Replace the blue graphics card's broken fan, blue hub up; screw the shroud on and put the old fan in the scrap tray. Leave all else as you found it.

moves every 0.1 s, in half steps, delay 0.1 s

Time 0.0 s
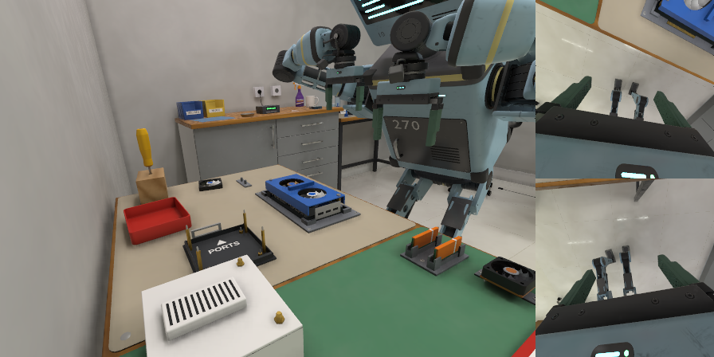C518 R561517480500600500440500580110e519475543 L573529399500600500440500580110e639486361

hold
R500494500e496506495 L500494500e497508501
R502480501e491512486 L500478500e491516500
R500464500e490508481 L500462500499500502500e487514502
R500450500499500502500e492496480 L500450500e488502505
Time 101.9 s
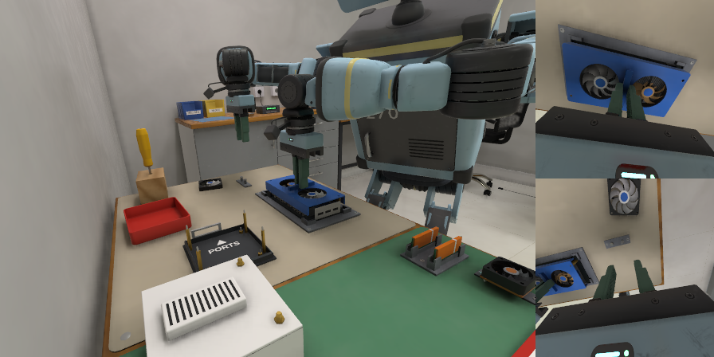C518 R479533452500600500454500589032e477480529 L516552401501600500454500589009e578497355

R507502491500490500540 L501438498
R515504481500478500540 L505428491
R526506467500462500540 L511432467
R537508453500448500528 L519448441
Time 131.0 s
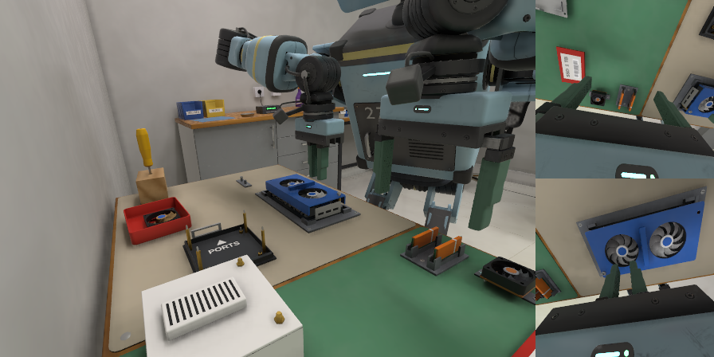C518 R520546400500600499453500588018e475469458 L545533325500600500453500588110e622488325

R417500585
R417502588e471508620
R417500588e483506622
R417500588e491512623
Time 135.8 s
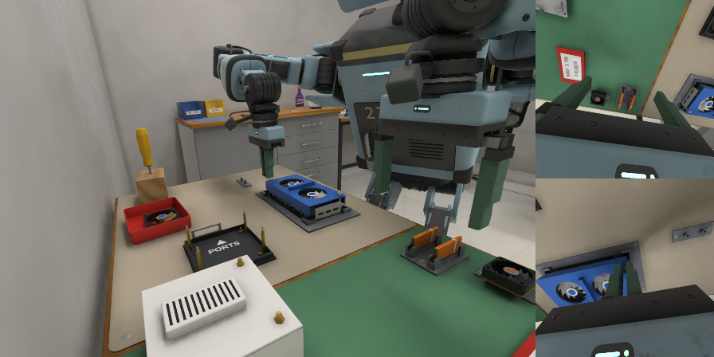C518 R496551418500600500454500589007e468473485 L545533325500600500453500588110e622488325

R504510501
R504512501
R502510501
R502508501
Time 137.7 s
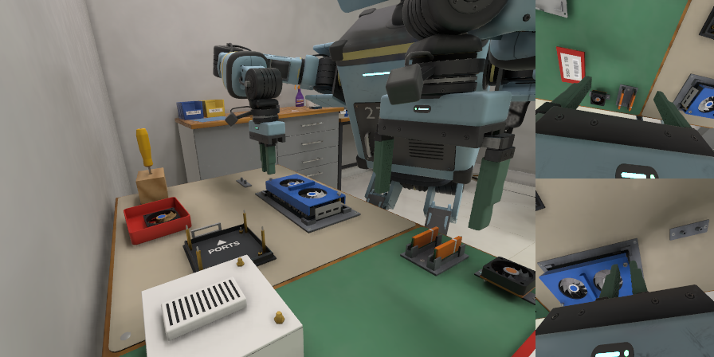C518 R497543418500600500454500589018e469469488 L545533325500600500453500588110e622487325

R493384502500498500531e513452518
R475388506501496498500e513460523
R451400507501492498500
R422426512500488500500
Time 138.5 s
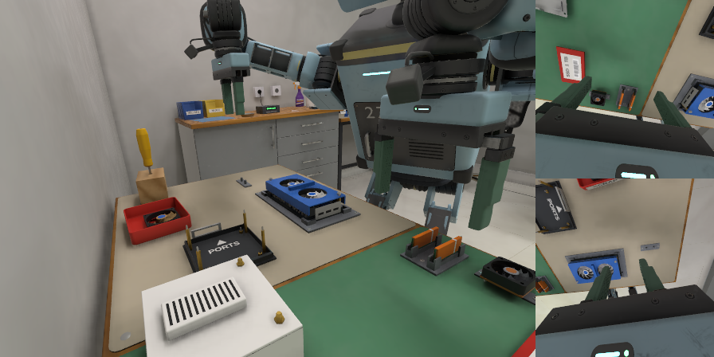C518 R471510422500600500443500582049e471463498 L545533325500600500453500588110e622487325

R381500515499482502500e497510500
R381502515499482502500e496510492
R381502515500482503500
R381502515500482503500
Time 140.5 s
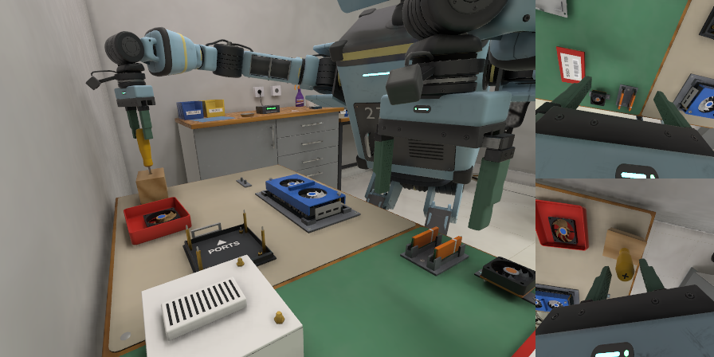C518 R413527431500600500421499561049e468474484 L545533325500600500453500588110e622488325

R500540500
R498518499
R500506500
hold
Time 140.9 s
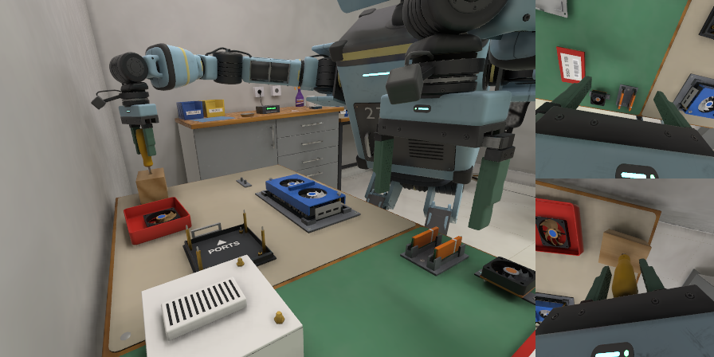C518 R413535431499600500421499561049e468477485 L545533325500600500453500588110e622488325

hold
R500500500501502498460
R500500500501502498460
R500500500500500500460
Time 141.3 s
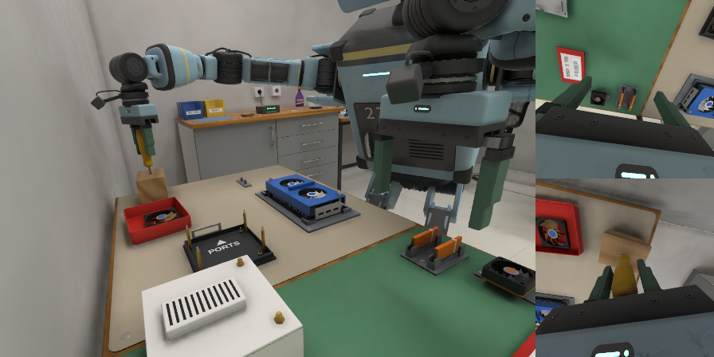C518 R413535431500600501422500562036e468477484 L545533325500600500453500588110e622488325

R500500500500498500471
hold
R500500500500500500500
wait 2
R500482500
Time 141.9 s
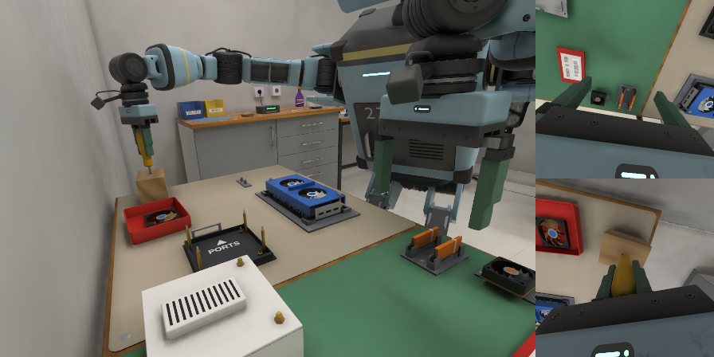C518 R413535431500600500421500562027e468477484 L545533325500600500453500588110e622488325

R500460500
R500434500
R502418501e509460492
R502410501
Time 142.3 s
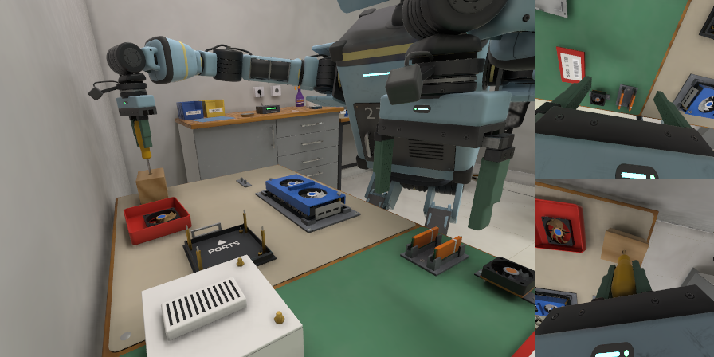C518 R413525431500600500421500562026e469472483 L545533325500600500453500588110e622488325

R506412499500494500500
R527430496500470500500
R553448494500442500500
R577474493502416501500e502486552
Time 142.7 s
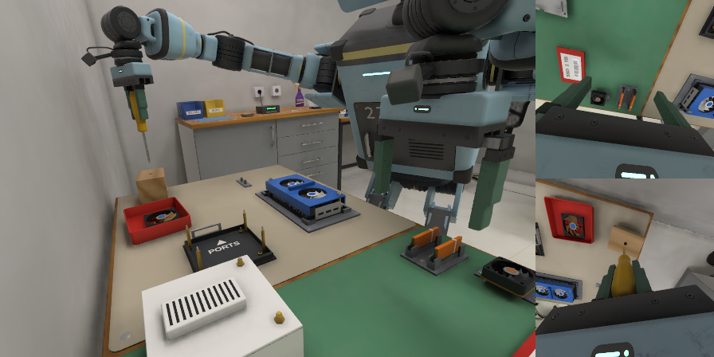C518 R417508430500600500413500549026e470465485 L545533325500600500453500588110e622488325

R593490489500398500500e500494554
R601500486500390500500e500502546
R601502486500388500500e500504536
R602502487500388500500e500504528
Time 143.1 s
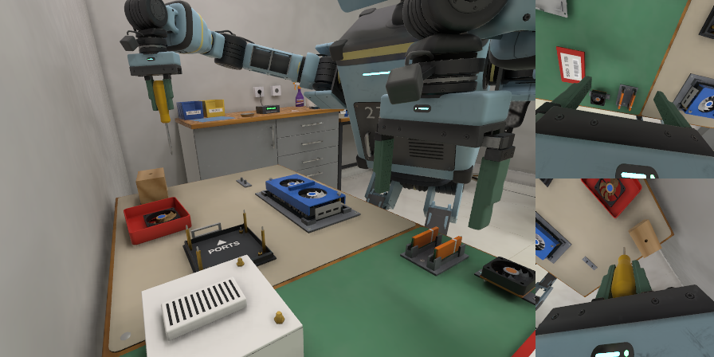C518 R436506427499600500403499477026e470465495 L545533325500600500453500588110e622488325

R604502485501386498500e501504518
R604502485501386498500e501500508
R604502485501386498500e500500503
R601500486500388500500e500500497
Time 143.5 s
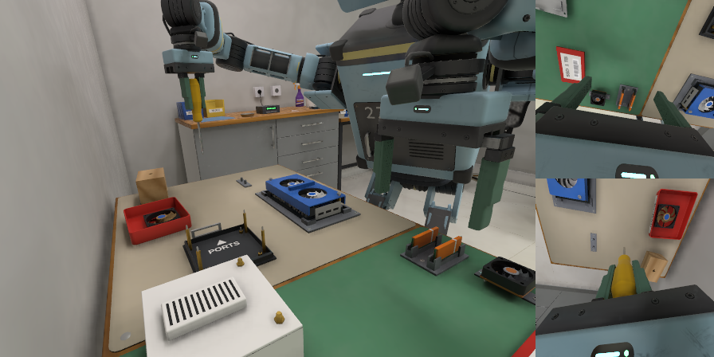C518 R456506425500600500444500417026e470465498 L545533325500600500453500588110e622488325

R602502487500388500500e500496490
R604502485500386500500e500496484
R602500484501386498500e498498473
R601506486501388498500e499498466
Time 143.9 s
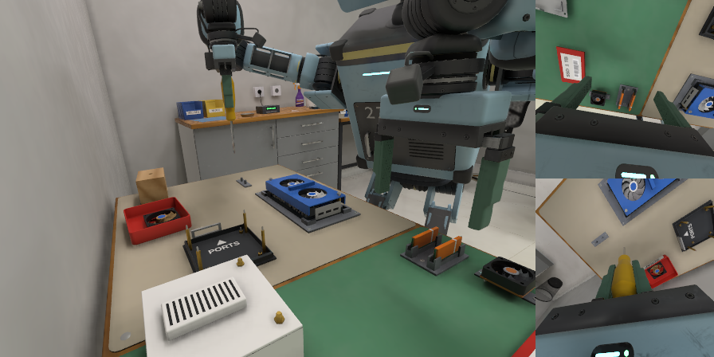C518 R480506421499600500534500406026e470464494 L545533325500600500453500588110e622487325

R595514486501396498500e499498466
R564544490500428500500e495514478
R532572495500462500500e493526487
R510570497500486497500
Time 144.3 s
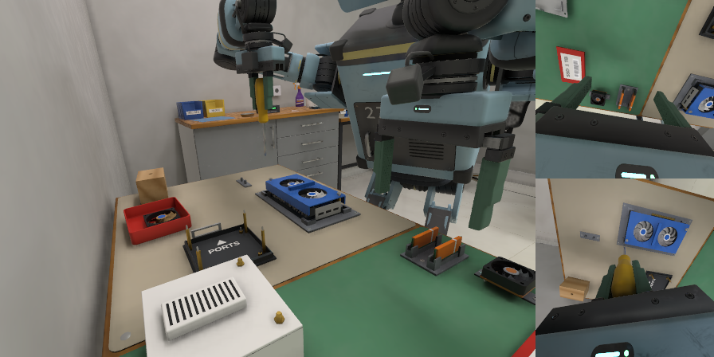C518 R496510418499600500581501442026e470465489 L545533325500600500453500588110e622487325

R501546498
R500524500
hold
hold
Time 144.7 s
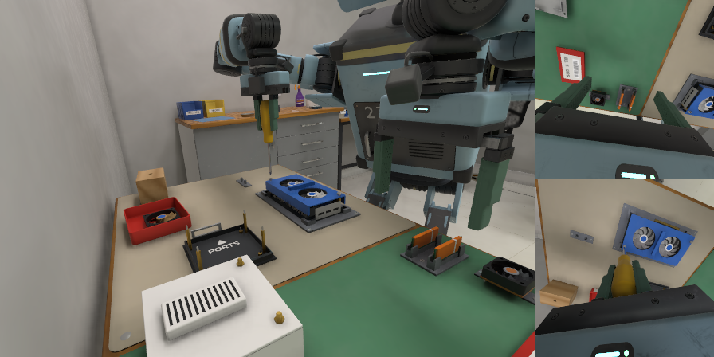C518 R498521418501600500585499447026e469470489 L545533325500600500453500588110e622487325

hold
R498500499499500502500
R498504499496500502500
R498506499
R497508500
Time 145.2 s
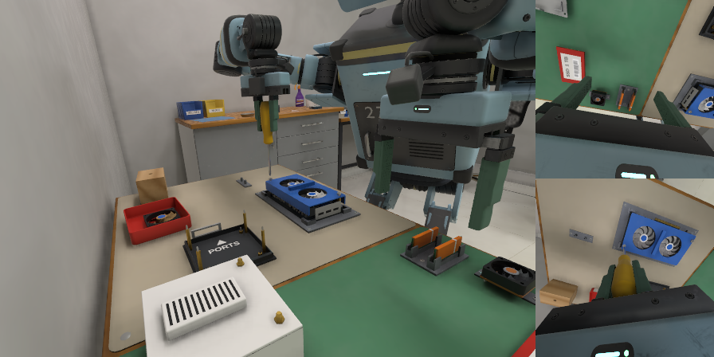C518 R497522418500600498585499447026e469470490 L545533325500600500453500588110e622487325

R500512500
R500516500500504500500
R500512500500524500500
R498506499500548500500
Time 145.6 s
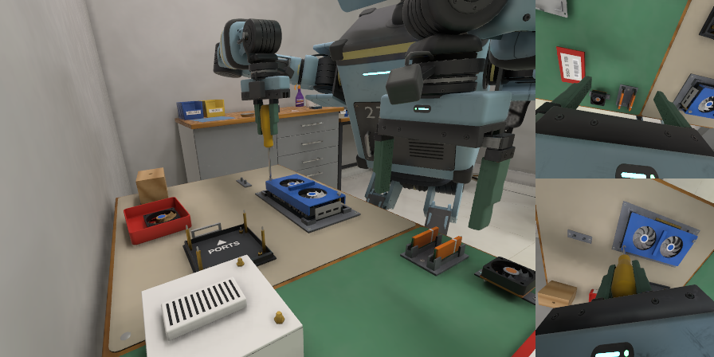C518 R497524418500600498583499445027e468471490 L545533325500600500453500588110e622487325

R498506499500578500500e502492497
R498506499499600502500
R497506500499610502500
R497506500499612502500e503488500
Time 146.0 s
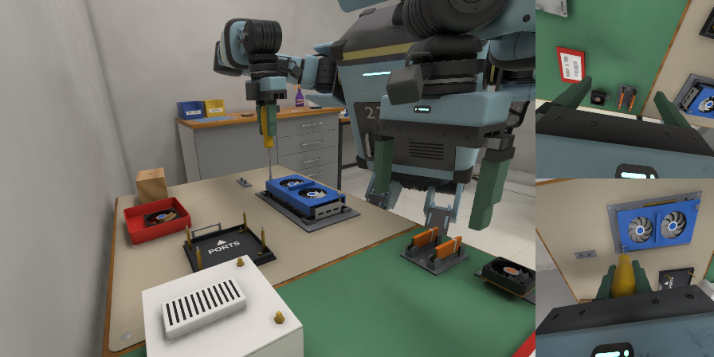C518 R497524418499600499538499407026e469470489 L545533325500600500453500588110e622488325

R497506500499614502500
R497506500499614502500
R497506500500612500500e502492497
R497506500502612501500
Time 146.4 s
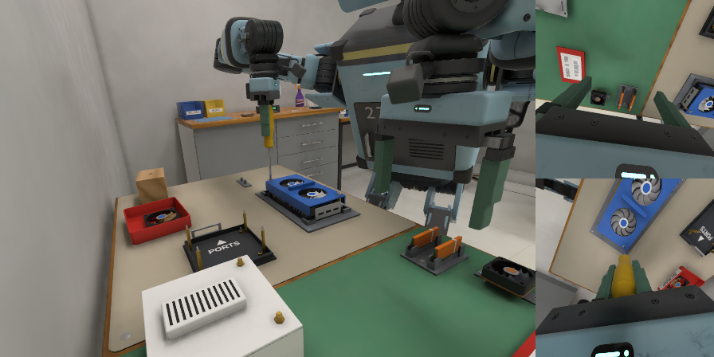C518 R497524418499600500458499409026e469467489 L545533325500600500453500588110e622488325

R498506499502614501500e504484495
R499506502500614503500
R499506502500612503500
R499506502500612500500e504490498
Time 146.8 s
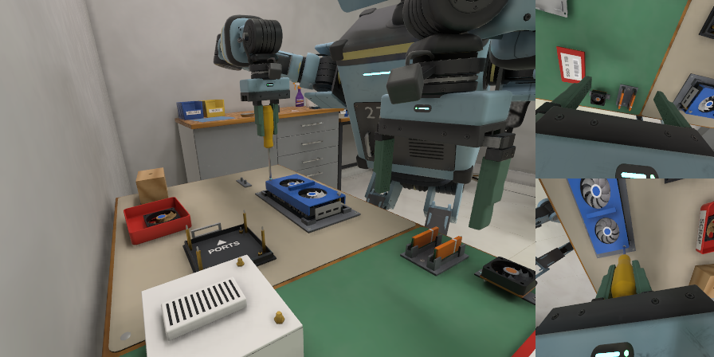C518 R497524418499600501405499469026e470465489 L545533325500600500453500588110e622487325

R497506500500614500500
R499506502502612501500
R500506500502612501500e503488500
R500506500502614501500
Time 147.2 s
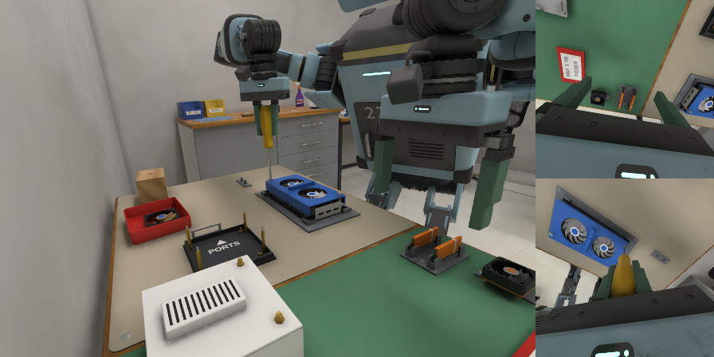C518 R497524418500600502413500549026e471462489 L545533325500600500453500588110e622487325

R499506502500612500500
R499506502500612500500e504488508
R499506502500614500500
R500506500500614500500
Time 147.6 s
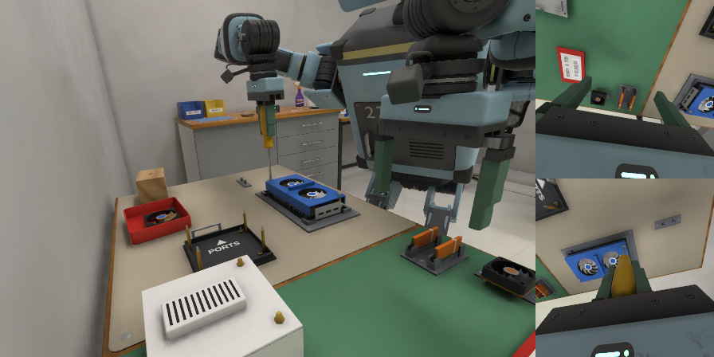C518 R497524418502600501476500597026e472460490 L545533325500600500453500588110e622488325

R500506500500612500500e506486502
R500506500500608500500
R500506500500592500500
R500506500500568500500
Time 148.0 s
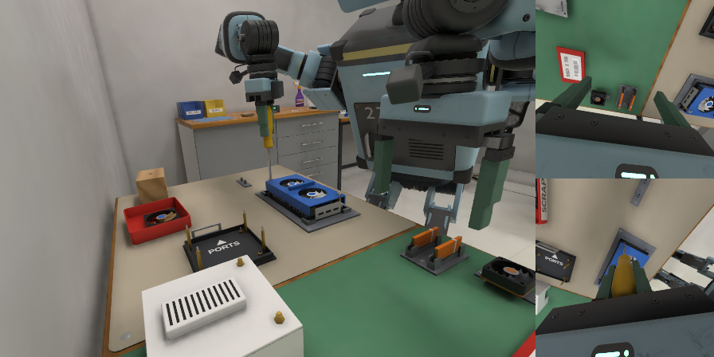C518 R497524418502600500552499585026e473458490 L545533325500600500453500588110e622488325

R498506499500538500500
hold
hold
R500506500
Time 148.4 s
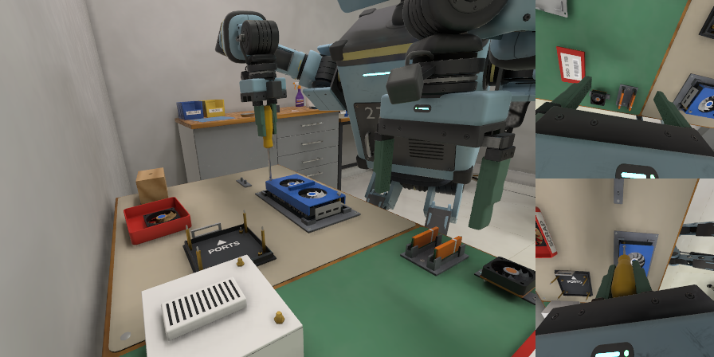C518 R497524418502600499570499571026e473457490 L545533325500600500453500588110e622488325

R500504500
R500498500499494502500
R500490500499484502500
R500488500500466500500e494514501
R503494500500446500500
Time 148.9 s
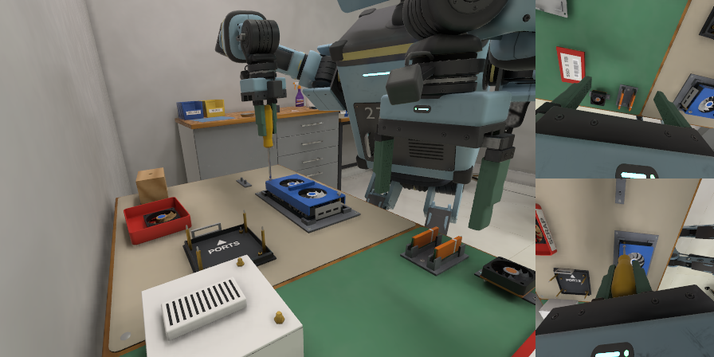C518 R497523418502600499564500577026e472458491 L545533325500600500453500588110e622488325

R502500501500418500500
R500500500500396500500
R500500500500386500500e497510495
R499500502502384501500
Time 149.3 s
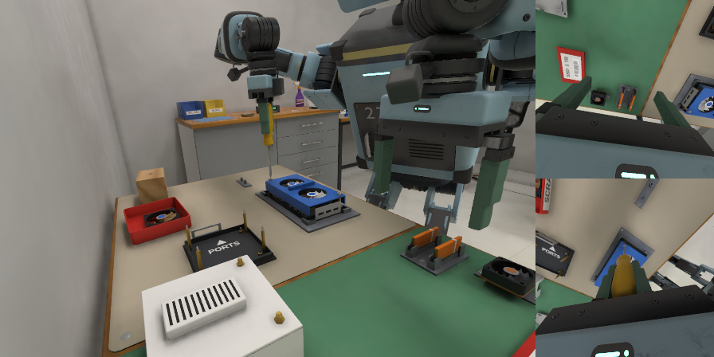C518 R498522418502600500506500600026e471462490 L545533325500600500453500588110e622487325

R500500500502382501500
R500500500501384498500e497512495
R500500500501384498500
R499500502500384500500e497508500
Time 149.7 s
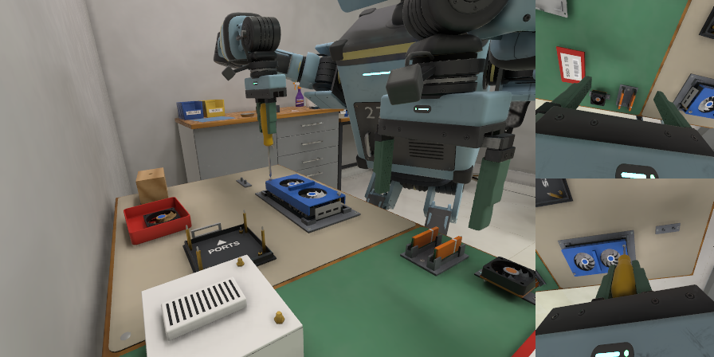C518 R497522418501600502428500570026e470465489 L545533325500600500453500588110e622488325

R499500502500384500500
R500500500500382500500
R500500500500382500500e497512498
R500500500500384500500
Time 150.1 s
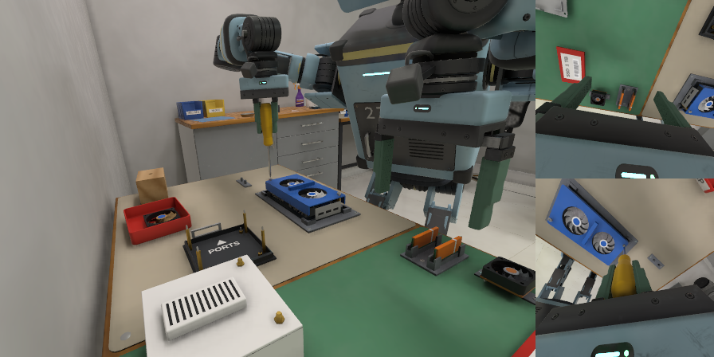C518 R497523419500600502400500491026e469467488 L545533325500600500453500588110e622487325

R500498500500384500500e499504502
R500500500500382500500
R498500499500382500500
R498500499500384500500e498508503
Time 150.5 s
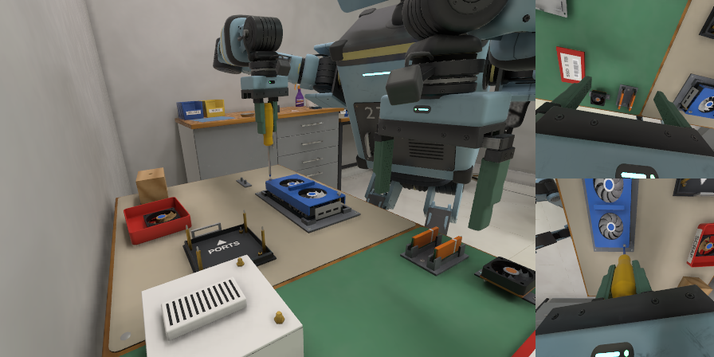C518 R497522418498600501442500419026e469470488 L545533325500600500453500588110e622488325

R500500500500384500500
R501500498499382502500
R501500498500384500500e496512505
R500500500500386500500
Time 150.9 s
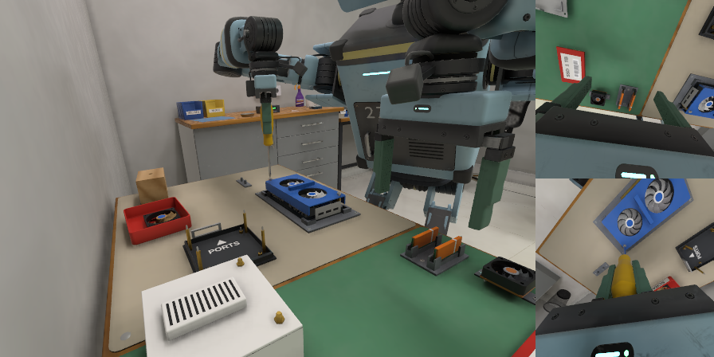C518 R497523418498600499523499403026e468472489 L545533325500600500453500588110e622487325

R500498500500406500500
R500502500500432500500e500504500
R500508500500462500500
R500512500500490500500
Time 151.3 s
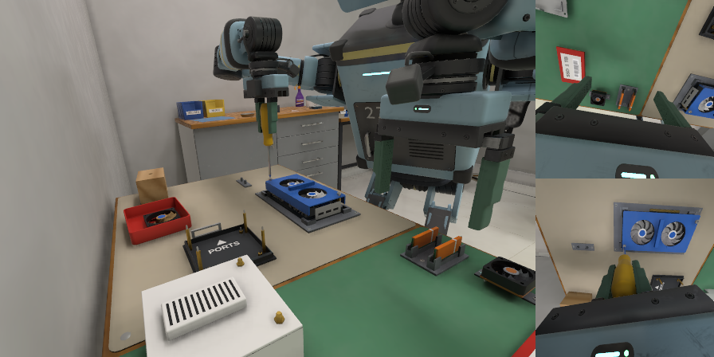C518 R497523418499600498575500434026e468473489 L545533325500600500453500588110e622488325

R500510500500524500500
R498506499500552500500
R498504499500584500500e501492498
R500504500500608500500
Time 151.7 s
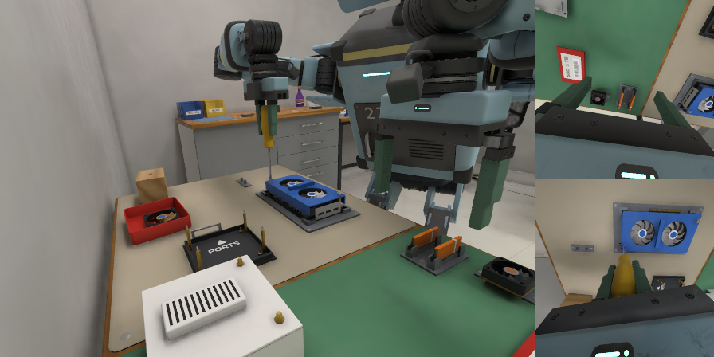C518 R497524418499600499558499418026e468473489 L545533325500600500453500588110e622487325

R499504502499618502500
R499504502500622500500e503488500
R499504502500622500500
R500504500502620501500
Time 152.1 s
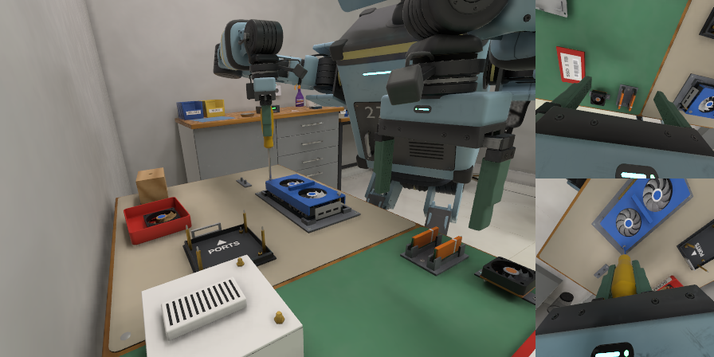C518 R497524418499600500476499403026e469471489 L545533325500600500453500588110e622488325

R500504500502622501500e501492496
R499504502500622500500
R499504502500622500500e504486498
R500504500500620500500
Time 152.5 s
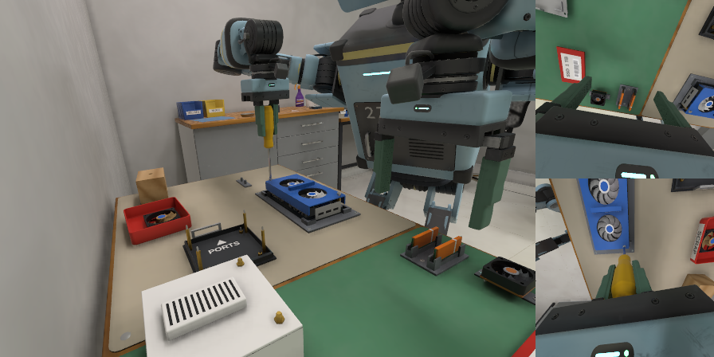C518 R497524419499600501410499457026e469469489 L545533325500600500453500588110e622487325

R500504500502620501500
R500504500500622500500e504488498
R500504500500622500500
R500504500500622500500
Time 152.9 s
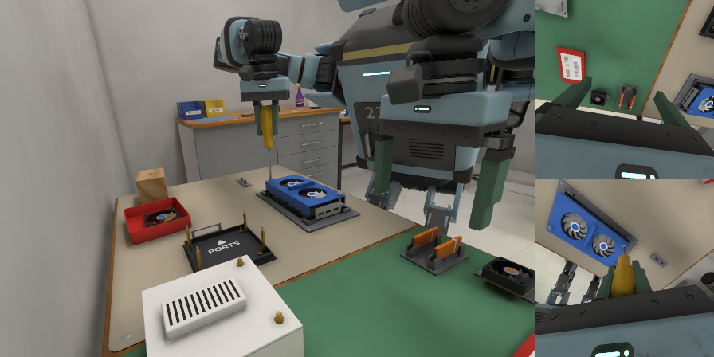C518 R497524418500600502405499532026e470467489 L545533325500600500453500588110e622487325

R500504500500620500500e503490502
R500504500500620500500
R500504500500622500500e505484504
R500504500500622500500
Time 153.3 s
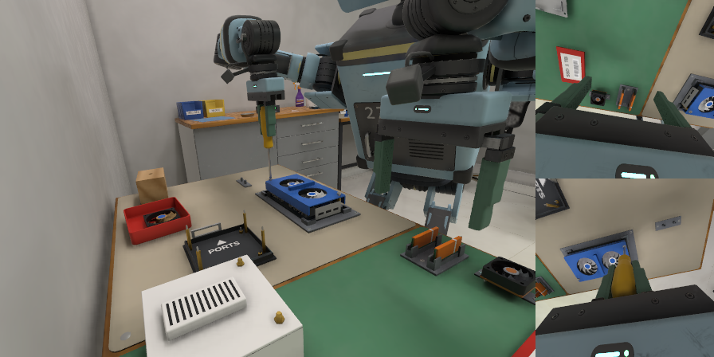C518 R498524418501600501476499597026e470464489 L545533325500600500453500588110e622487325

R500504500500620500500
R500504500500616500500e505486504
R500504500500598500500
R500504500500572500500
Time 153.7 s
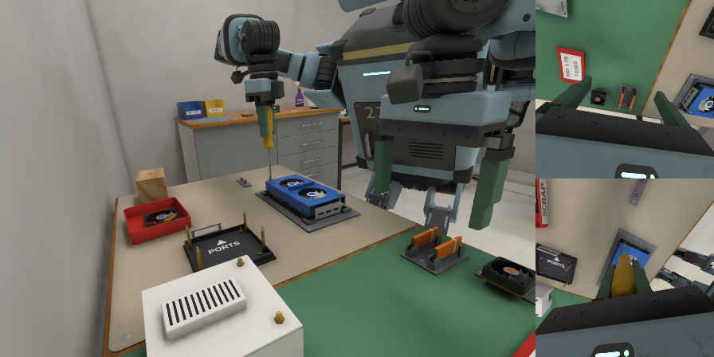C518 R497524418502600500557499582026e471461490 L545533325500600500453500588110e622487325

R500504500500538500500
hold
R500504500500502500500
hold
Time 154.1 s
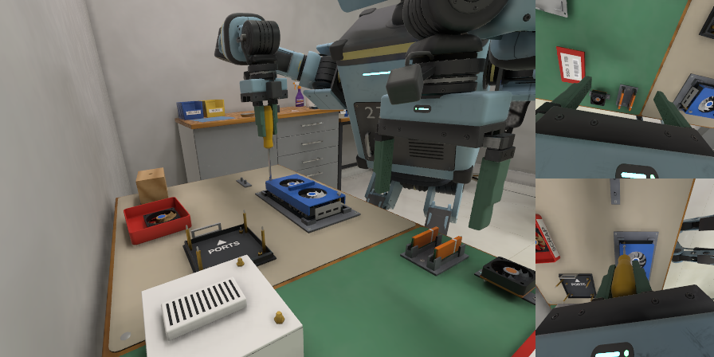C518 R498524418502600499575499566026e471460490 L545533325500600500453500588110e622487325

R500502500
R500496500500492500500
R500490500498484499500
R500490500498466499500
